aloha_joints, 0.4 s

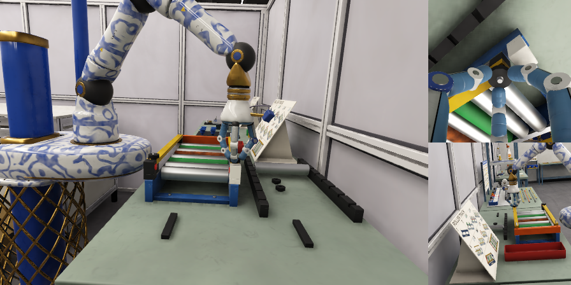R joints 26 33 7 95 -5 52 141, 521 -168 123, 1 0 -100, -93 -37 -1, 22, tips 0 -19 145, 16 10 145, -18 9 145. Torso joints 579. Base. Camera 486 -837 286, -3 98 -19, 100 4 4
[0.446, 0.570, 0.126, 1.663, -0.080, 0.909, 2.467, 0.16, 0.000, -0.019, 0.145, 0.016, 0.010, 0.145, -0.018, 0.009, 0.145, 0.579, 0.000, 0.000, 0.000]

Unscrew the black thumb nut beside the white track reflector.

[0.606, 0.594, 0.350, 1.659, -0.240, 0.928, 1.634, 0.01, 0.000, -0.016, 0.144, 0.011, 0.005, 0.143, -0.010, 0.008, 0.143, 0.578, 0.000, 0.000, 0.000]
